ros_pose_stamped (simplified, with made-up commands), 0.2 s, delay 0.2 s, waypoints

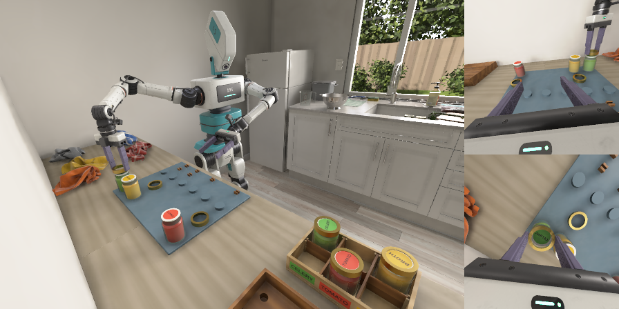R 114 -705 992, 0 0 -100, 88 48 0, 67. L 384 -379 1022, 10 -96 -27, -99 -11 1, 99. Base. Camera 1128 -912 1419, -67 61 -42, 69 72 -7
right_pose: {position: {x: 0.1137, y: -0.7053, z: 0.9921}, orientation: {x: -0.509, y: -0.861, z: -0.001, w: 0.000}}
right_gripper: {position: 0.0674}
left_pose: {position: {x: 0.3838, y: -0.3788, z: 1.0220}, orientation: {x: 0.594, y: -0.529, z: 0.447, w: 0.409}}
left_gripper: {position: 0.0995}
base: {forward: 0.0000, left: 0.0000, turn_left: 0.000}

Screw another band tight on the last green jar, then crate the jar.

right_pose: {position: {x: 0.1144, y: -0.7045, z: 0.9847}, orientation: {x: -0.510, y: -0.860, z: -0.001, w: 0.000}}
right_gripper: {position: 0.0614}
left_pose: {position: {x: 0.3843, y: -0.3787, z: 1.0217}, orientation: {x: 0.596, y: -0.526, z: 0.451, w: 0.407}}
base: {forward: 0.0007, left: 0.0000, turn_left: 0.000}
